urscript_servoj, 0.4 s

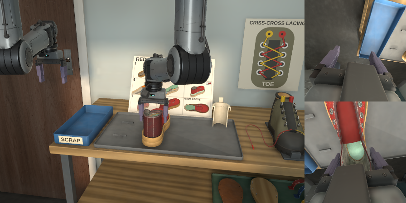R joints -12 4 -25 93 9 -80 17, 320 -115 97, 0 0 -100, 0 -100 0, 87. L joints -9 -2 13 111 2 -101 -15, 366 328 225, 0 0 -100, 0 -100 0, 94. Torso joints 770. Base. Camera -682 -280 548, 92 16 -35, 17 -99 0
servoj([-0.2074, 0.0688, -0.4354, 1.6265, 0.1521, -1.4025, 0.2912]) # right
rq_move(20) # right
servoj([-0.1611, -0.0310, 0.2306, 1.9335, 0.0348, -1.7697, -0.2667]) # left
rq_move(0) # left
set_torso([0.770])
set_base([0.000, 0.000, 0.0000])

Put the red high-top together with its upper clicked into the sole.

servoj([-0.2060, 0.0625, -0.4225, 1.6409, 0.1458, -1.4179, 0.2839]) # right
rq_move(16) # right
servoj([-0.1603, -0.0309, 0.2304, 1.9330, 0.0349, -1.7697, -0.2666]) # left
set_base([0.000, 0.000, 0.0002])
